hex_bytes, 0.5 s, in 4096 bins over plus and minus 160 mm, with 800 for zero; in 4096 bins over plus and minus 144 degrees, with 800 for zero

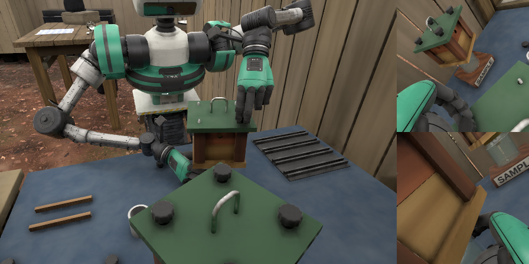R 48 454 559, 97 21 12, 13 -1 -99, 79, tips 15 -3 124, 24 91 126, 6 90 126, -10 43 56, -22 42 51. L 108 260 512, 0 100 0, 17 0 99, 19, tips 16 -28 124, 24 -62 125, 6 -61 125, -10 -41 58, -21 -40 53. Base. Camera 513, 0 51 86, 100 0 0

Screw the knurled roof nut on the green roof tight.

8008008008008008005588008008008008008008008008008008008008008008008068147FB8037FD9AAF6E7FD7F17FB8018137FF8008068057F57F17E47FB7F67F3800800800
